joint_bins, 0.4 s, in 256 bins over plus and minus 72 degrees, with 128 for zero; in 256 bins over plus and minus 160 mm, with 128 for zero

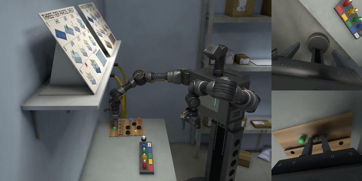R joints 84 52 -124 56 -55 17 -53, 522 -600 27, 0 0 -100, -45 -89 0, 28. L joints 119 17 -103 134 -68 17 -153, 369 117 286, 0 0 -100, 0 -100 0, 110. Torso joints 744. Base. Camera 1267 1041 1060, -46 -80 -37, -87 50 -1

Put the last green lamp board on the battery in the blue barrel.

128 128 128 129 128 128 128 21 128 128 128 128 128 128 128 255 128 128 128 128
